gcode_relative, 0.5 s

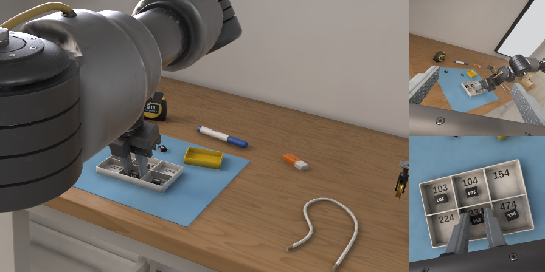R 662 -68 20, 38 -1 -93, -1 -100 0, 23. L 508 321 288, 67 -74 -7, -69 -66 31, 110. Camera -209 -501 536, 87 29 -41, 36 -92 11

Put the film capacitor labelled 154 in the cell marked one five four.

T1 G91 G1 X0.2 Y0.1 Z-0.5 A0.3 B-0.4 C0.0 S13.7
